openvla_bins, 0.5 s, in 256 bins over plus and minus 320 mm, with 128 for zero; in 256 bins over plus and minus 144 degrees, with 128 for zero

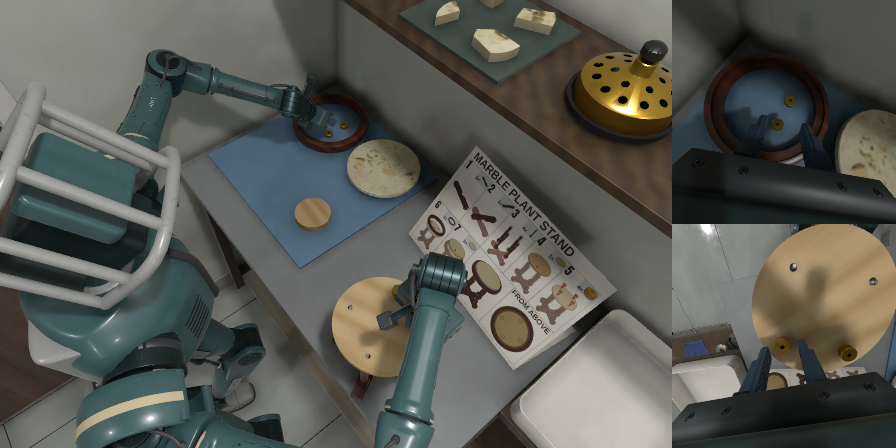R 154 195 861, 0 57 82, -64 -63 44, 38. L -33 -308 1379, 39 -2 92, 81 48 -34, 44. Base. Camera 1073, -1 -56 -83

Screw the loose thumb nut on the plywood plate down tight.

128 128 128 128 128 128 87 127 129 138 128 128 128 103 128 128 128
